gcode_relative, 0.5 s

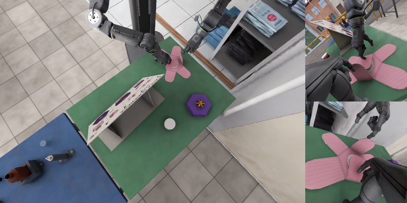R 528 -24 814, -1 -2 -100, 46 89 -3, 45, tips 13 0 101, 12 79 101, 5 36 62, -8 34 55, -18 33 50. L 521 131 877, -2 -7 -100, -53 84 -4, 45, tips 13 0 101, 13 -79 102, 5 -37 62, -8 -33 55, -18 -33 50. Base. Camera 1006 -240 1652, -27 10 -96, 26 96 2

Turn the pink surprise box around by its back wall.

T1 G91 G1 X0.4 Y-0.3 Z-0.3 A0.0 B0.0 C0.0 S45.2
T1 M100 (index) 1.0 -0.3 0.6
T2 G91 G1 X0.7 Y-17.7 Z5.9 A-0.5 B-0.2 C0.0 S45.4
